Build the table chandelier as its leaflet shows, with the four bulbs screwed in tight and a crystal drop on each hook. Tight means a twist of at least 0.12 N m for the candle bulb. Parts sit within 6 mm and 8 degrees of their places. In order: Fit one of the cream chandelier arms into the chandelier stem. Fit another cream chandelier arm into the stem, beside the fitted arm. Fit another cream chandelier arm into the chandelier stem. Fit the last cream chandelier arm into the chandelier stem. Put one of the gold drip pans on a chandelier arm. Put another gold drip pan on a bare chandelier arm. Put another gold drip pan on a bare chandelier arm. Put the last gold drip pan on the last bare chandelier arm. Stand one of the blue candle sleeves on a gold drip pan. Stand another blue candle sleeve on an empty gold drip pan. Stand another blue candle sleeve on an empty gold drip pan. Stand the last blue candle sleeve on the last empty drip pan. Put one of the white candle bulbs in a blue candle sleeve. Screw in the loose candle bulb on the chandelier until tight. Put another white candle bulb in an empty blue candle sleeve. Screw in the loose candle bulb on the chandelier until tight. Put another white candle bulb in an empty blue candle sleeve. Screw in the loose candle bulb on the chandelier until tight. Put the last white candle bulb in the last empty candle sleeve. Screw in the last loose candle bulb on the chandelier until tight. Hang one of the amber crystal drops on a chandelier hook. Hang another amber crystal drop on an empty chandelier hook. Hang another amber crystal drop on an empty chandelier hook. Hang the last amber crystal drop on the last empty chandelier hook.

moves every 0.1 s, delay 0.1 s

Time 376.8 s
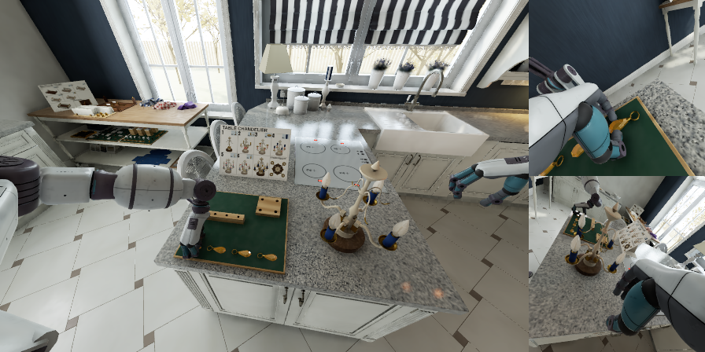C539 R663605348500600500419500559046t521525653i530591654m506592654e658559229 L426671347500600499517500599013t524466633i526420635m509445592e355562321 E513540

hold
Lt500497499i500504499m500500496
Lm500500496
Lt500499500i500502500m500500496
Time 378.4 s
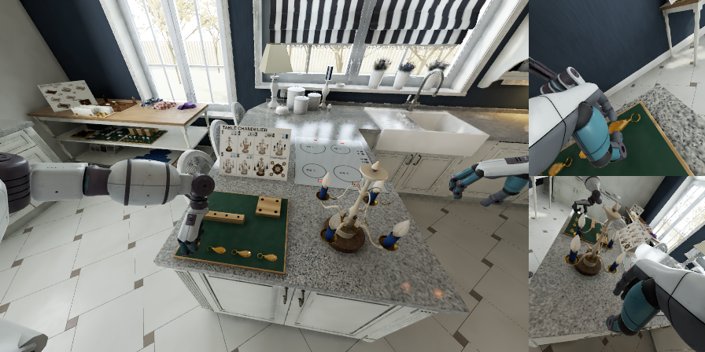C539 R663605348500600500419500559046t521525653i530591654m506592654e659559229 L428663345499600500514500599011t524465633i526422635m509445585e354558320 E513540

L535479482501483505500e505495506
L545475478501476507500e508493509
L552471475502471510500i500503499e511493511
L556470474503466511500t500499500m500500499e512493512
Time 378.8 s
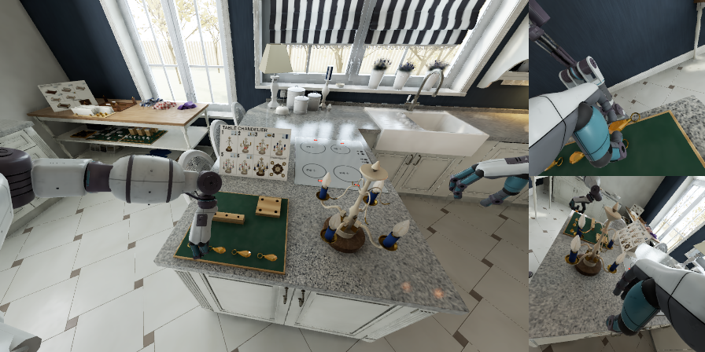C539 R663605348500600500419500559046t521525653i530591654m506592654e659559229 L445653336488599501482497598011t524465633i526422635m509445585e357556324 E513540

L556470474503462512500t500498500m500500498e513491513
L555471476503460511500i501504498m500500497e513490513
L553470479503459510500t501497498m500500497e512488512
L552471481503458508500t501496498i501505498m500499497e511487510
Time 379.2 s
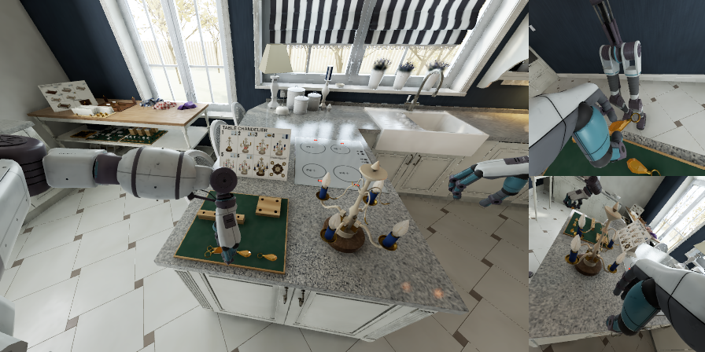C539 R663605349500600500419500559046t521525653i530591654m506592654e658559229 L466641326472596496435484575010t524465633i527424634m509445582e364552330 E513540

L550472482502457506500i500504500e509487509
L549471485501458503500m500499498e506487506
L546472488500458500500t500496498e503489503
L546472492498459496500e500490500
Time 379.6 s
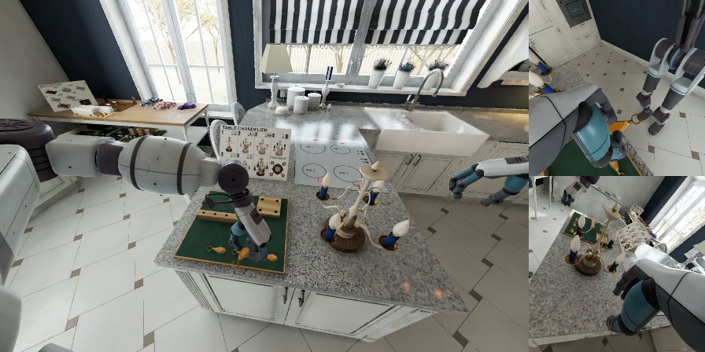C539 R663605348500600500419500559046t521525653i530591654m506592654e658559229 L486629318472594481406477526010t525465634i526424635m509444579e368547333 E513540

L545474494496459493500e499493499
L544477499494461490500e498498499
L543479504494463488500e498502499
L541482511493465488500
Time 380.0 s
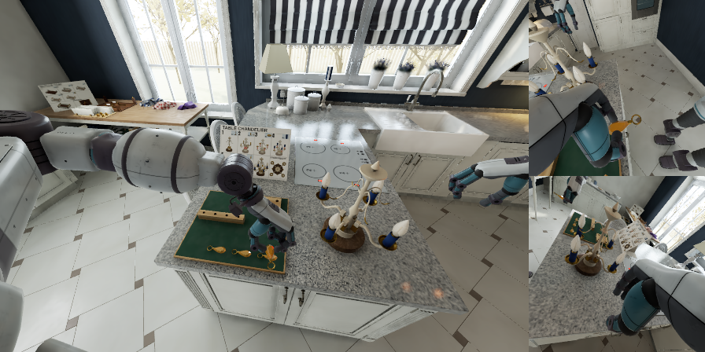C539 R663605348500600500419500559046t521525653i530591654m506592654e659559229 L503621316493594466403485481010t524465634i526424635m509444579e369545334 E513540

L538485516493467487500
L535492524492467487500
L533497531492467486500
L531504541492466486500
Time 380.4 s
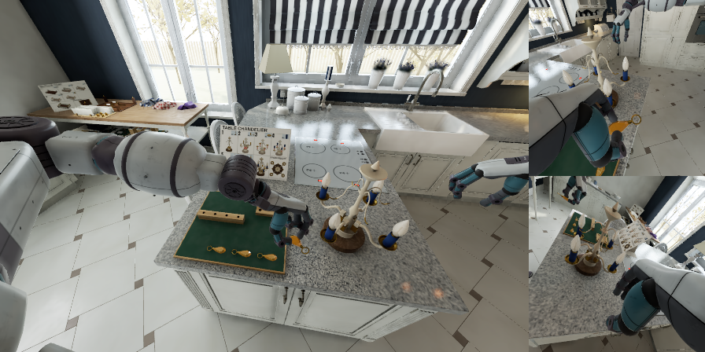C539 R663605349500600500419500559046t521525653i530591654m506592654e658559229 L519615323525588459420494440010t524465634i526424635m509444579e370552335 E513540

L529509550492464486500
L527514556494464487500e512554499
L524517558496467488500e517553499
L521518555498472490500e520547500
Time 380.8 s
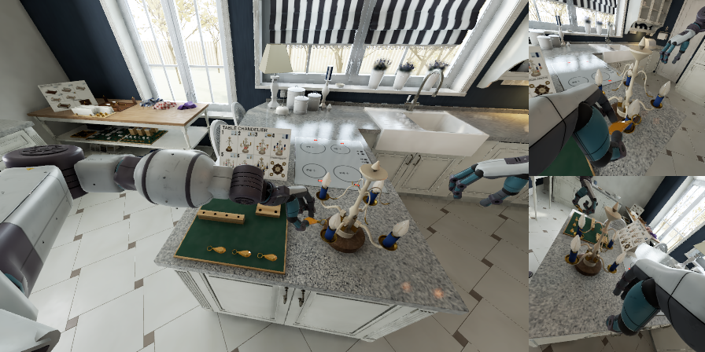C539 R663605348500600500419500559046t521525653i530591654m506592654e659559229 L533618342556576469455497411010t524465634i526424635m509444579e375571335 E513540

L517519550499478493500e521540501
L514516541500485496500e519527502
L511514531e516516503
L507509520e510507503
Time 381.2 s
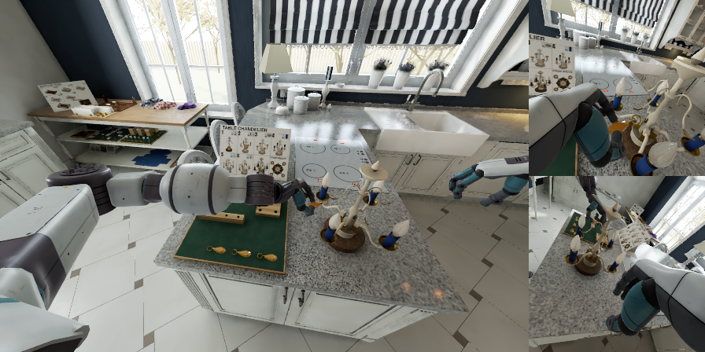C539 R663605348500600500419500559046t521525653i530591654m506592654e658559229 L540624361569571483479496402010t524465634i526424635m509444579e383582336 E513540

L503506509
hold
hold
hold
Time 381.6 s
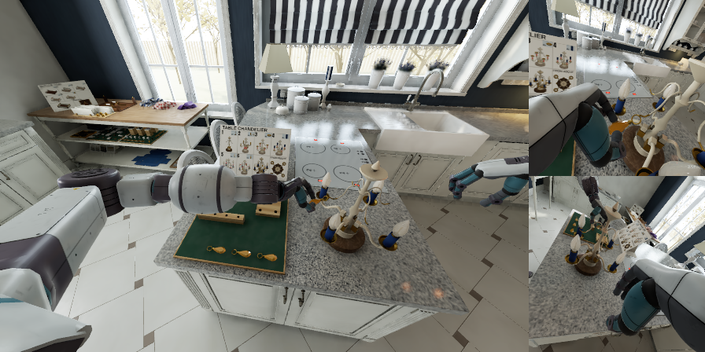C539 R663605348500600500419500559046t521525653i530591654m506592654e659559229 L542626365569571484480497402010t524465634i526424635m509444579e384582336 E513540

hold
hold
L501500501
L505501504
L510502507
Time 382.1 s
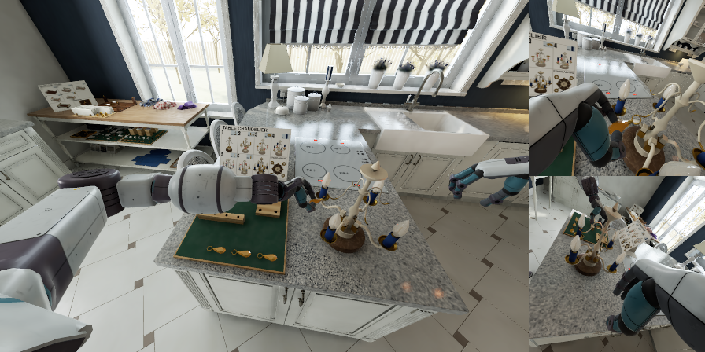C539 R663605348500600500419500559046t521525653i530591654m506592654e659559229 L542626365569571484480497402010t524465634i526424635m509444579e385583337 E513540

L513503506
L513504503
L511505500500500498500
L510505498500500496500
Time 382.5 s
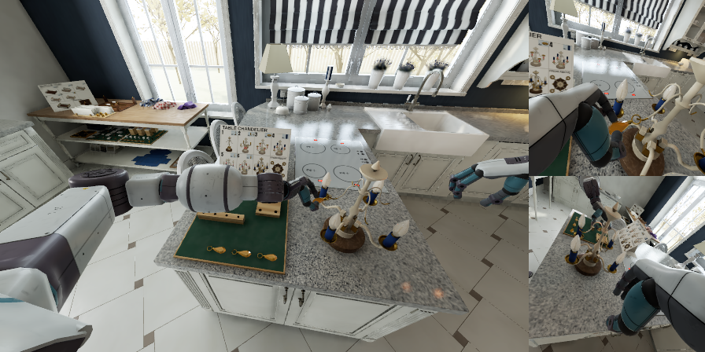C539 R663605348500600500419500559046t521525653i530591654m506592654e658559229 L547628367569571484480497402010t524465634i526424635m509444579e389585338 E513540

L507507498499499493500
L505508499499499492500t500497499i501504498
L502506500499500494500e497511494
Le498502498
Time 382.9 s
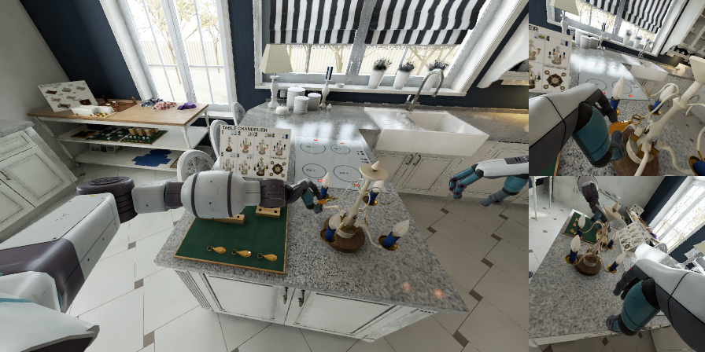C539 R663605348500600500419500559046t521525653i530591654m506592654e659559229 L550630366575564483480497402010t524465634i527425635m509444579e389591336 E513540

L500500500500500499500
hold
hold
Lt500498499i500502499
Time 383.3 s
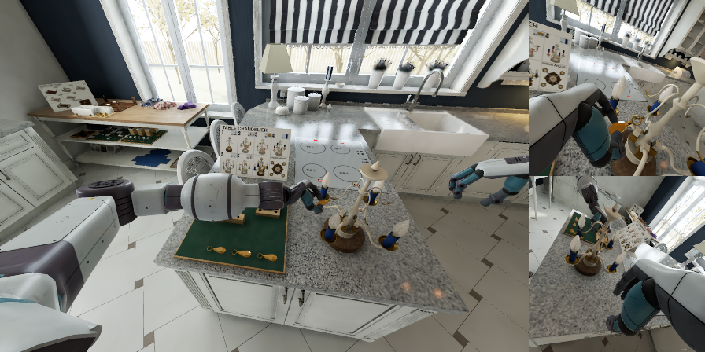C539 R663605348500600500419500559046t521525653i530591654m506592654e658559229 L550630366576563483480497402010t524465634i527425635m509444579e389591335 E513540

Lt501500500i500501500
Lt500501500i500499500
hold
Lt500501500i500498500
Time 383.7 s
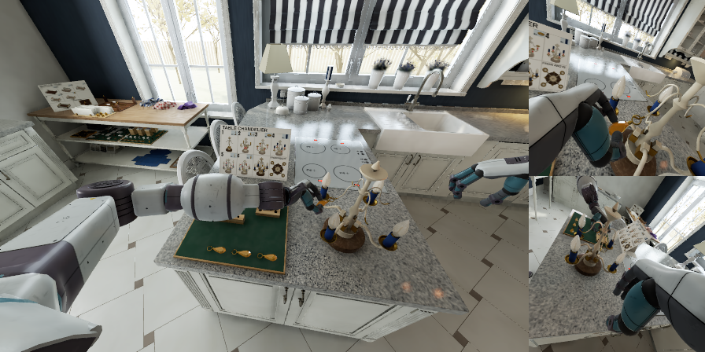C539 R663605348500600500419500559046t521525653i530591654m506592654e659559229 L550630366576563483480498402011t524466634i527424635m509444579e389591335 E513540

Lt500502500i500498500m500500501
Lt500504499i499493500m500501506
Lt500507500i498490500m500502509
Lt500506499i498490500m500502509
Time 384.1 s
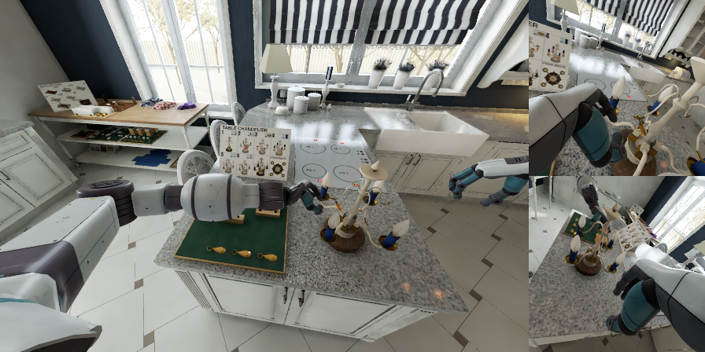C539 R663605348500600500419500559046t521525653i530591654m506592654e659559229 L550630366576563483480497402016t524469634i526419635m509445582e389591335 E513540

Lt500502499m500500507
Lm500500505
Lt500499500
hold
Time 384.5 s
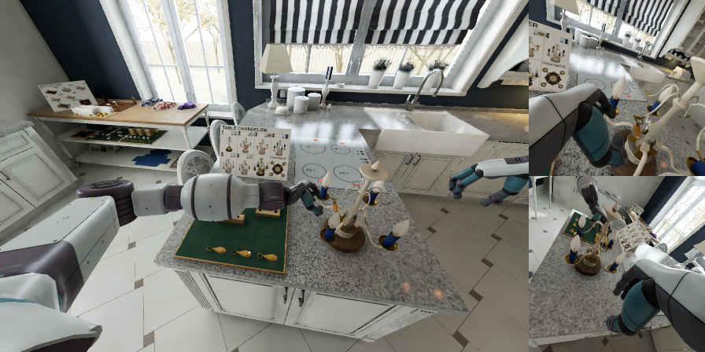C539 R663605348500600500419500559046t521525653i530591654m506592654e659559229 L550630366576563483480497402024t524473633i525411635m509446592e389591335 E513540

Lm500500501
hold
hold
hold
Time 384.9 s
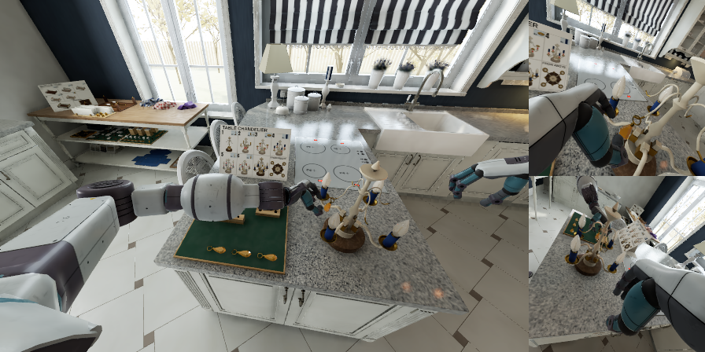C539 R663605348500600500419500559046t521525653i530591654m506592654e659559229 L550630366576563483480497402023t524472633i525411635m509446593e389591335 E513540

hold
hold
hold
hold
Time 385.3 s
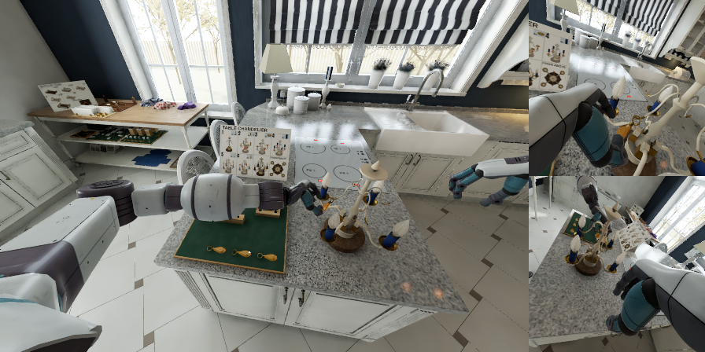C539 R663605348500600500419500559046t521525653i530591654m506592654e659559229 L550630366576563483480497402023t524472633i525411635m509446593e389591335 E513540

hold
hold
hold
hold
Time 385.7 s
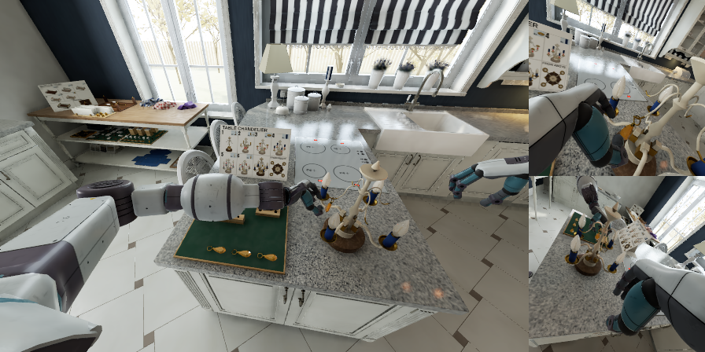C539 R663605348500600500419500559046t521525653i530591654m506592654e659559229 L550630366576563483480497402023t524472633i525411635m509446593e389591335 E513540

hold
L491497502t500499500
L482494502t500497500i500502500m500500499
L479493498t500499500i500501500m499500500
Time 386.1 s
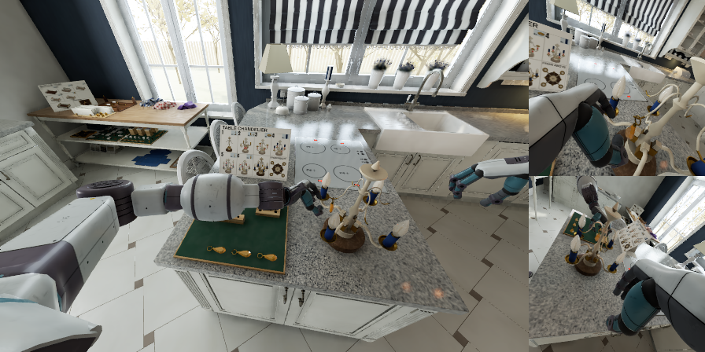C539 R663605348500600500419500559046t521525653i530591654m506592654e658559229 L547629367576563483480498402022t524472633i525412635m509446593e386590334 E513540

L484495489t500498500i500502500e484494493
L489495476t500501500i500500501m500500501e486499492
L490494464e486503490
L490494450t500501500e485508487
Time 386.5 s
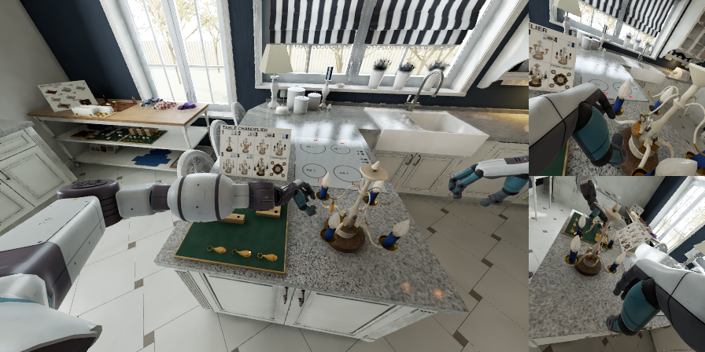C539 R663605348500600500419500559046t521525653i530591654m506592654e659559229 L541627358576563483480498402021t524471633i525413635m508446593e380589331 E513540

L488492442500501500500e484507486
L488490437501508502500e484495491
L489489436502517505500e486480499
L491489439503527509500e490462509
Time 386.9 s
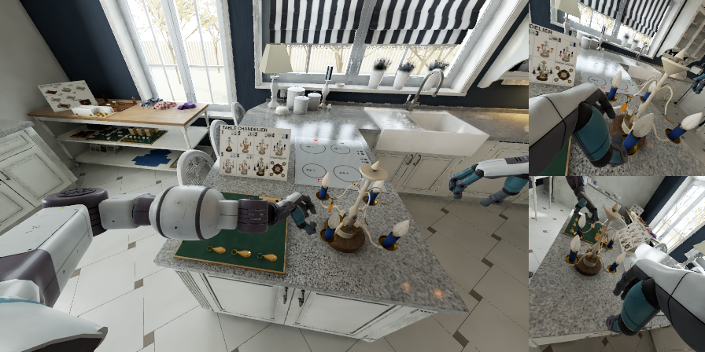C539 R663605348500600500419500559046t521525653i530591654m506592654e659559229 L536624337574564480474499403022t524471633i525412636m509446593e373588327 E513540

L492490442505533513500e496459514
L491492451507534514500e502456517
L489495458507532514500
L486498470507528512500
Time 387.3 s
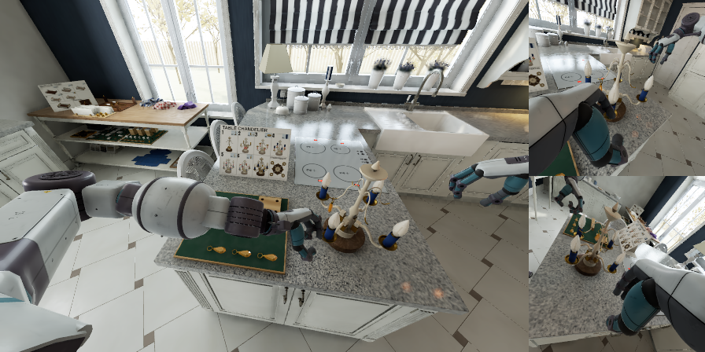C539 R663605349500600500419500559046t521525653i530591654m506592654e658559229 L531622314549578460438499422022t524471633i525412636m509446593e373573333 E513540

L483501478506525511500
L480505486506523511500
L478507492506524512500
L474510498507528513500
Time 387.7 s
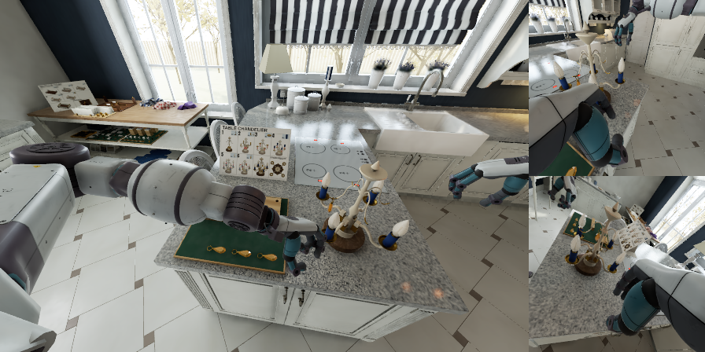C539 R663605349500600500419500559046t521525653i530591654m506592654e659559229 L522623306522587457416495446022t524471633i525412636m509446593e375558337 E513540

L471513503508532514500e513461512
L469516508508536514500
L469518511507538513500
L468518514505539510500
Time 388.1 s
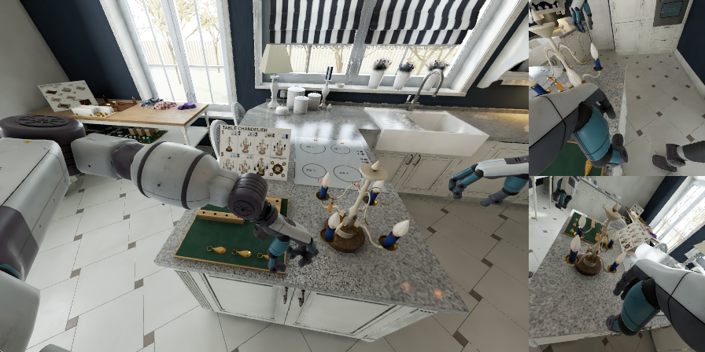C539 R663605348500600500419500559046t521525653i530591654m506592654e658559229 L509629307488593465402483486022t524471633i525412636m509446593e380547341 E513540

L466519516503540508500
L464520517501542504500e508504504
L464520517500542500500e504508502
L463520519498542496500e497512498
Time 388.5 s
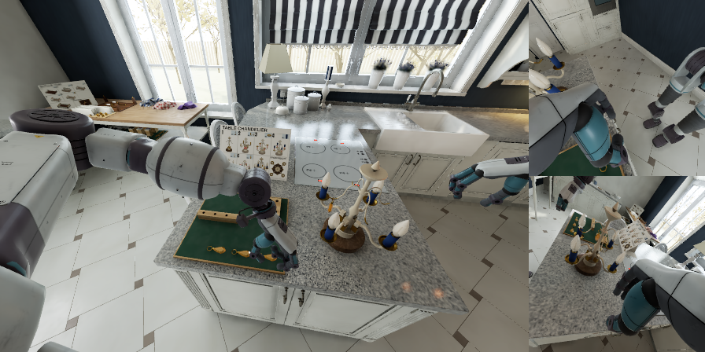C539 R663605349500600500419500559046t521525653i530591654m506592654e658559229 L492638315466593486414476545022t524471633i525412636m509446593e382548342 E513540

L461522520496542493500e493516495
L459522523495542490500e489515492
L458523524495542487500e486515490
L456525526495541486500e485514489
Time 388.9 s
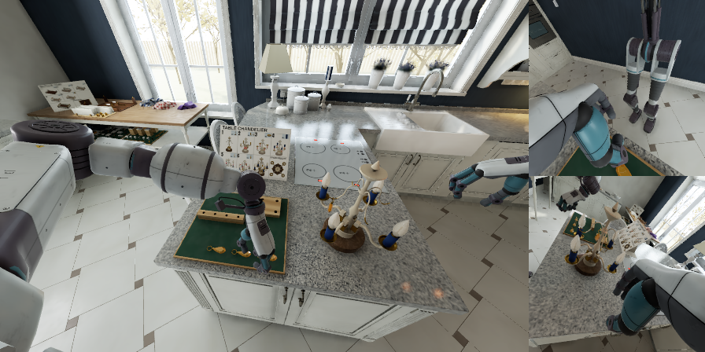C539 R663605349500600500419500559046t521525653i530591654m506592654e658559229 L478646323473596497445487583022t524471633i525412636m509446593e377555339 E513540

L453526529496541485500e484512488
L453526530496538486500e486509489
L455527528497532489500e489508491
L463523525499525493500e492505494
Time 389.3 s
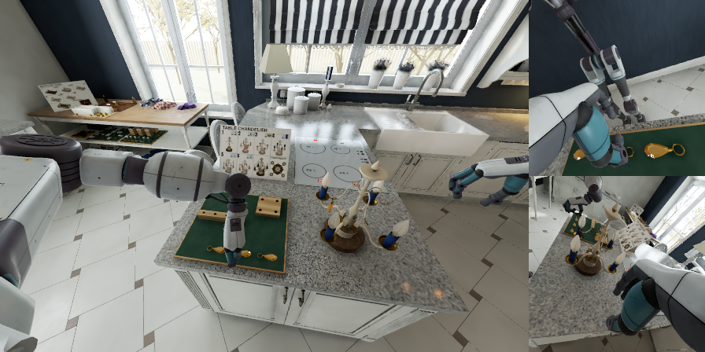C539 R663605349500600500419500559046t521525653i530591654m506592654e659559229 L461656335494600500495500600022t524471633i525412636m509446593e370559334 E513540

L472519520500518495500e496504497
L483513513500511498500
L492506507
hold
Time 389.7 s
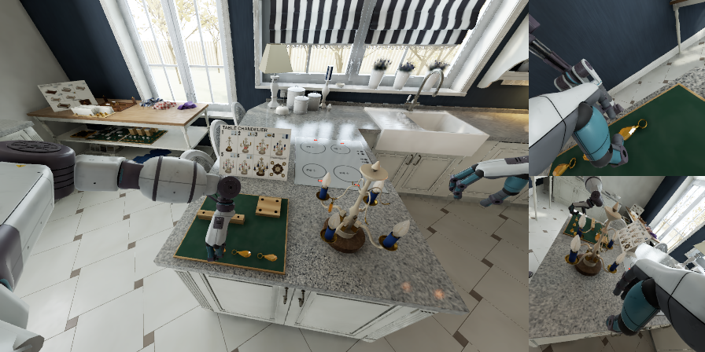C539 R663605348500600500419500559046t521525653i530591654m506592654e659559229 L451663341500600499517501599022t524471633i525412636m509446593e368560332 E513540

L500500501
hold
hold
hold
L501507500
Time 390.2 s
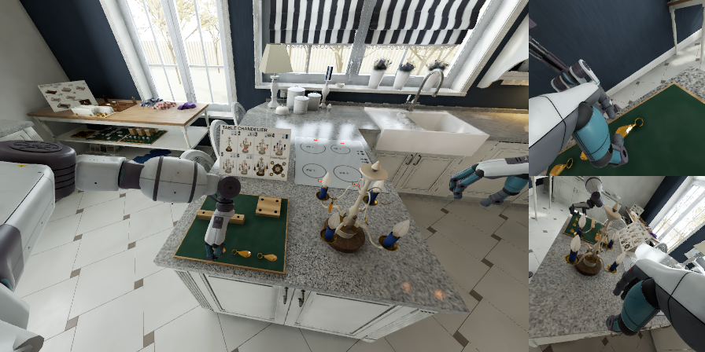C539 R663605348500600500419500559046t521525653i530591654m506592654e659559229 L451663342500600500517500599022t524471633i525412636m509446593e368560332 E513540

L502515501
L501519500
L501517501
L500513500
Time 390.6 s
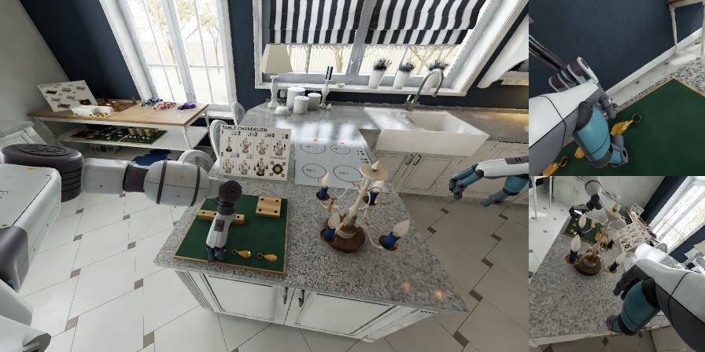C539 R663605348500600500419500559046t521525653i530591654m506592654e658559229 L452670342500600500517500599022t524471633i525412636m509446593e370564333 E513540

L500509500
L500505500
Li500499500
hold
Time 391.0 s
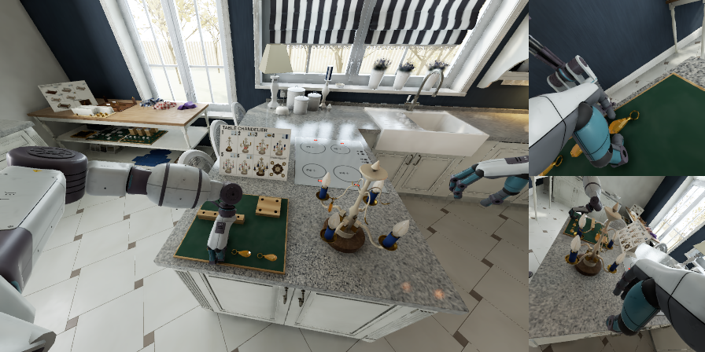C539 R663605348500600500419500559046t521525653i530591654m506592654e658559229 L452671342500600499517501599022t524471633i525413634m509446593e371565334 E513540

hold
Li500499501
L499502500t500497500i500502501
L499500500t500493500i500506501
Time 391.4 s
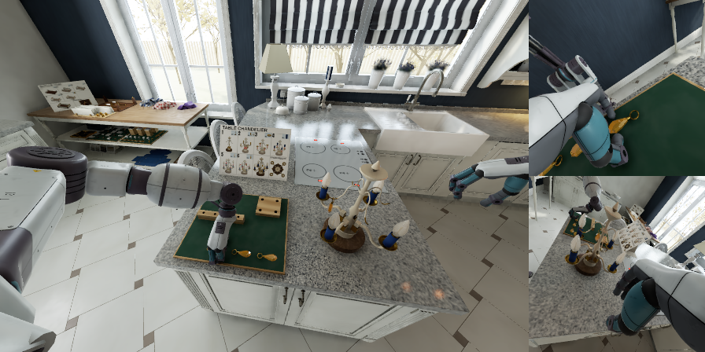C539 R663605348500600500419500559046t521525653i530591654m506592654e658559229 L451671342500600500517500599020t524470633i525413634m509446593e371565334 E513540

Lt500490500i501509501
Lt500490500i501511501
Li501506501
Lt500505500i500500499m500500499
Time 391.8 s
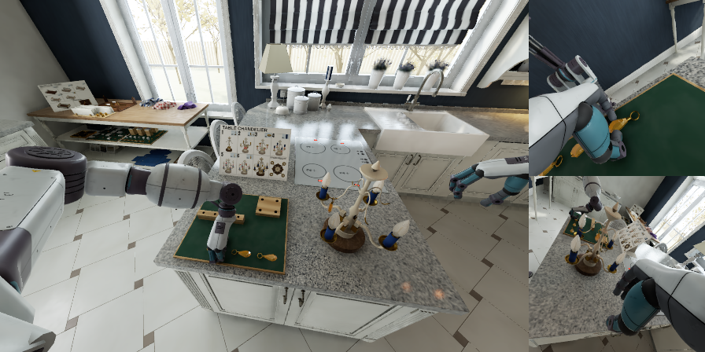C539 R663605348500600500419500559046t521525653i530591654m506592654e659559229 L451671342500600500517500599009t524463634i526420636m509446593e371565333 E513540

Lt500504498i500502498m500500497
Lt500502498m500501496
Lt501497499i501503500m500500496
Lm500500496
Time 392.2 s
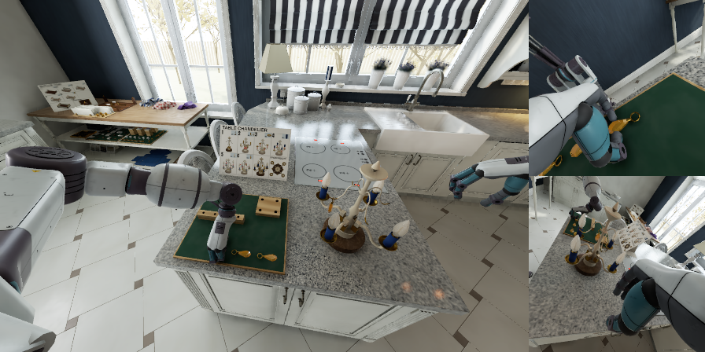C539 R663605348500600500419500559046t521525653i530591654m506592654e659559229 L451671342500600500517500599012t524466632i526421634m509446589e371565333 E513540

Li500503500m500500496
L500500500t500496499i500504499m500500496
L500498500m500500496
L500494500m500500496
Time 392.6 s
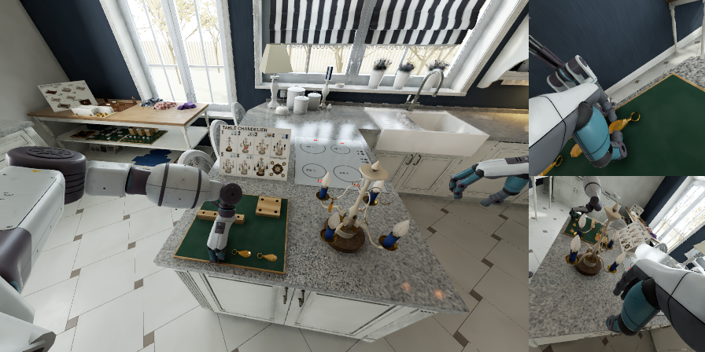C539 R663605348500600500419500559046t521525653i530591654m506592654e659559229 L451671342500600500517500599010t524465633i526422635m509446584e371565333 E513540

L500488500t500496499m500500496e497491499
L500481500t500497499e496488498
L500476500t500498500i500502500m500499499e495487498
L500474500m500499502e494488497
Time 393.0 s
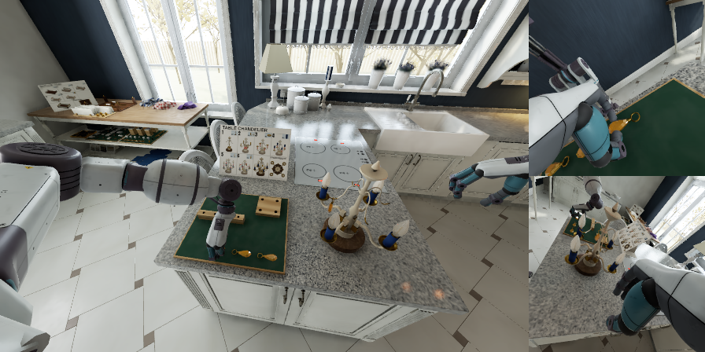C539 R663605349500600500419500559046t521525653i530591654m506592654e659559229 L451664343500600500517500599010t524465633i526422635m509446580e369561333 E513540

L500475500m500499503e494489498
L500475501t500498499m500500503
L500482500
L500490500
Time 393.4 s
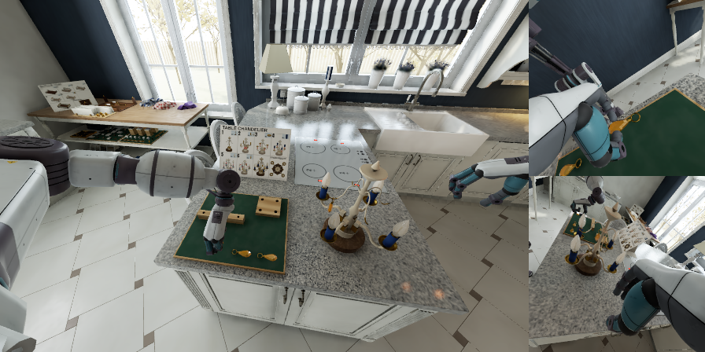C539 R663605348500600500419500559046t521525653i530591654m506592654e659559229 L451655342500600500517500599011t524465633i526422636m509445584e367557332 E513540

hold
hold
hold
hold
B502496495
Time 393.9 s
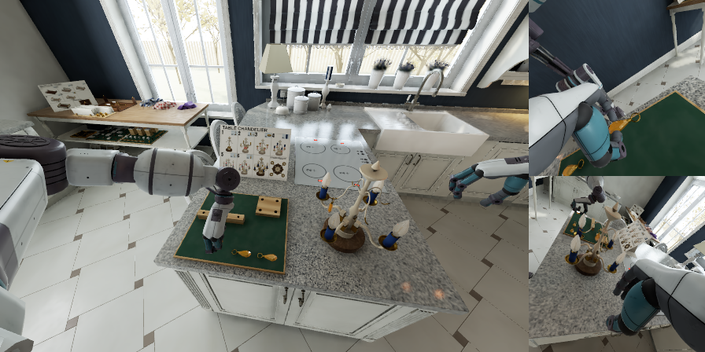C539 R663605348500600500419500559046t521525653i530591654m506592654e658559229 L451654342500600500517500599011t524465633i526422636m509445584e367557332 E513540

Lm500500501 B506489487
L502500500 B511480478
B515473471
B517467466
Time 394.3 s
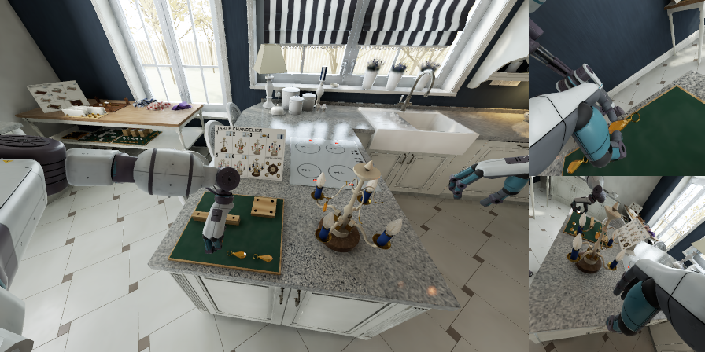C539 R663604349501600500419501559046t521525653i530592654m506592654e662559228 L452654342501600500517500599011t524465633i526422636m509445585e371557334 E513540

B518465464
B517466464
B515470468
B512476474
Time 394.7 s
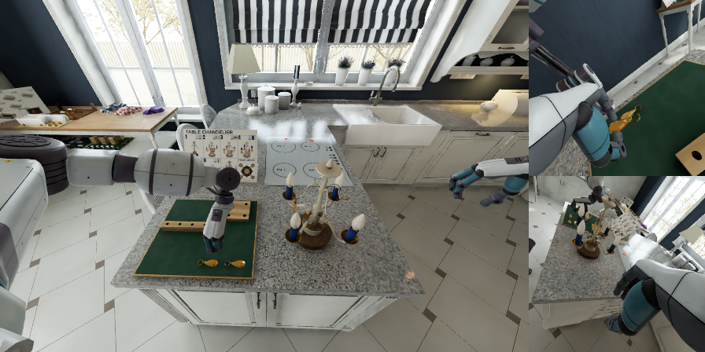C539 R662606348500600500419500559046t521525653i530591654m506592654e659559227 L451654342500600500517501599011t524465633i526422636m509445585e369557333 E513540

B509484482
L498500500500499499500 B505492490
hold
hold
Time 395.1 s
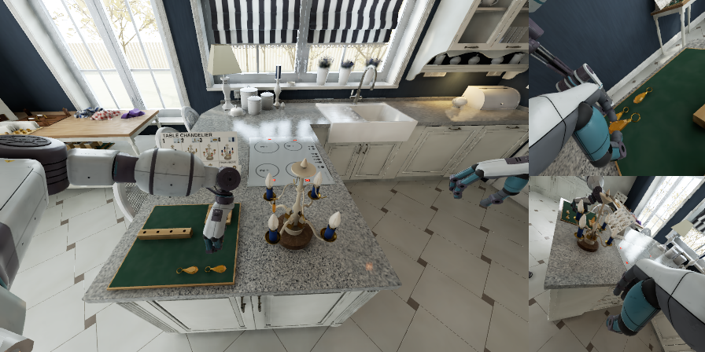C539 R662606348499600500419500559046t521525653i530591654m506592654e657559229 L451654342500600499516501599011t524465633i526422636m509445585e365557332 E513540

L497500499
hold
hold
hold
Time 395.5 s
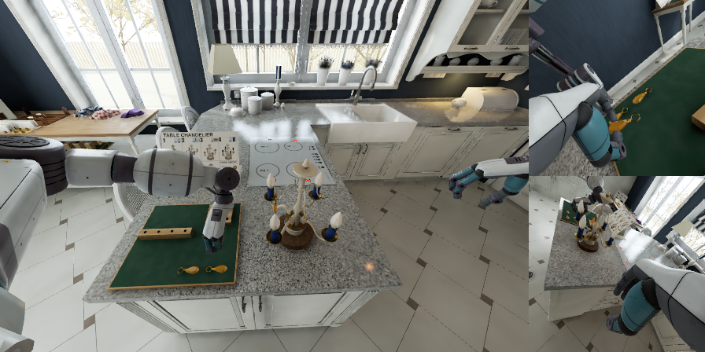C539 R663605349500600500419500559046t521525653i530591654m506592654e659559229 L452654342500600500516500599011t524465633i526422636m509445585e367557332 E513540

hold
hold
hold
hold
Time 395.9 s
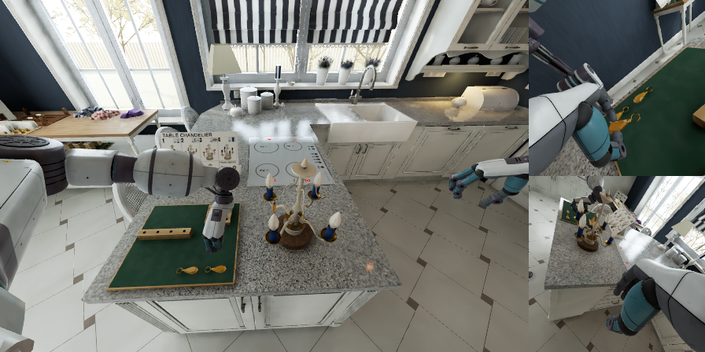C539 R663605348500600500419500559046t521525653i530591654m506592654e659559229 L451654342500600500516500599011t524465633i526422636m509445585e366557331 E513540

L506492503500497501500
L513483508501493502500
L522473514502488504500
L528468517503483504500
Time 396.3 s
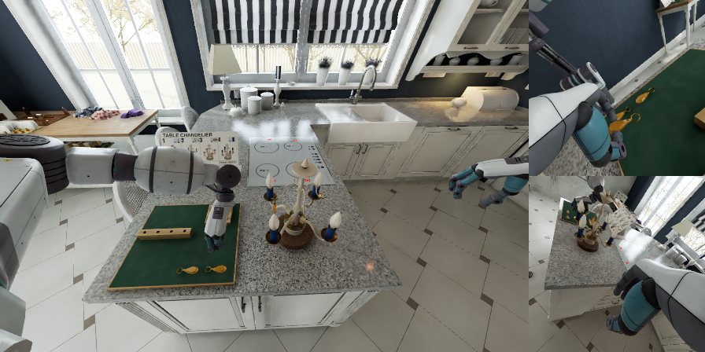C539 R663605348500600500419500559046t521525653i530591654m506592654e659559229 L455649344498600501510499600011t524465633i526422636m509445585e368555333 E513540

L535462522506476502500e510483508
L539457525508469500500t501498499i501503498e504479504
L541455527508464497500i501504498m500500499e499481500
L540455528505461494500t501497499m500500498e496486498
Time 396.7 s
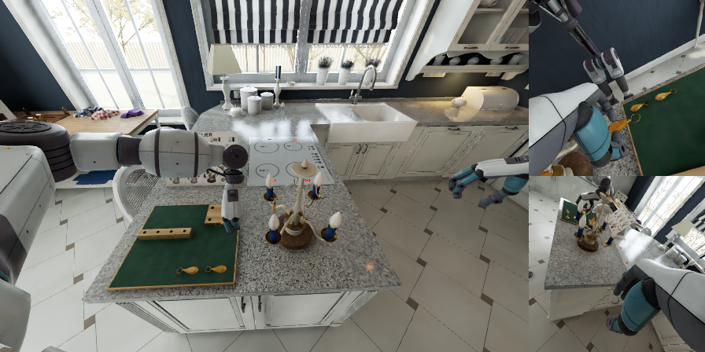C539 R663605349500600500419500559046t521525653i530591654m506592654e658559229 L471631355494599508468490594011t525465633i526422635m509445585e371548336 E513540

L540456532498460495500m500500497e501489502
L540458535489461497500t500496499i500504499m500500497e512491508
L539463536481463501500m500499497e526493517
L537467537475466506500m500499497e535494521
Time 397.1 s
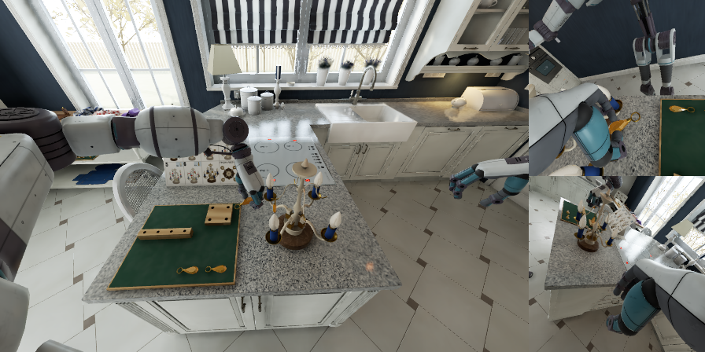C539 R663605348500600500419500559046t521525653i530591654m506592654e659559229 L486616365495600497427498569011t525465634i526422635m509445581e377543339 E513540

L535474538472469510500t500495498i501505498e544498525
L534477539471471511500e548500524
L533483540473473511500
L532491541475474510500e546518518
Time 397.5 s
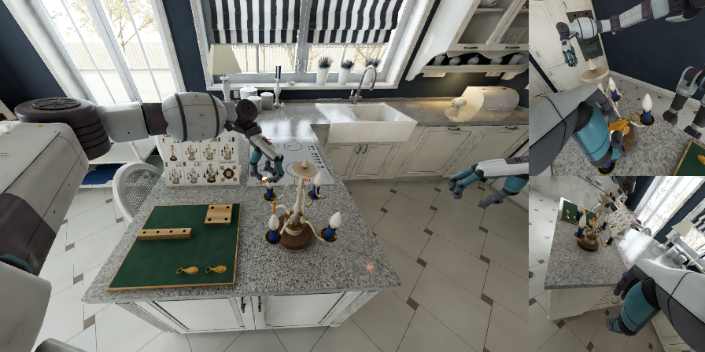C539 R663605348500600500419500559046t521525653i530591654m506592654e658559229 L500604378491590457405505531011t524465633i526423635m509444579e396543348 E513540

L530502540480477508500e540532514
L527513537485480506500e535535510
L527527535489483503500e534538507
L527536532493486502500e537536505
